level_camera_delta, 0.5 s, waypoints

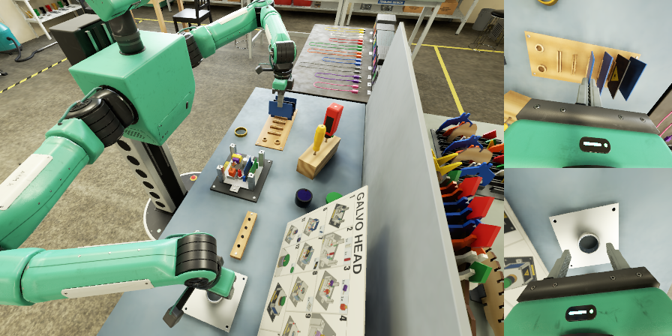R -110 618 147, 0 100 0, -94 0 34, 70. L 104 556 843, 0 100 -1, 33 0 94, 2. Base. Camera 666, -2 75 66, 100 3 0

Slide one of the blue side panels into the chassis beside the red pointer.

R500500500 L466460429500500500498 B500500500
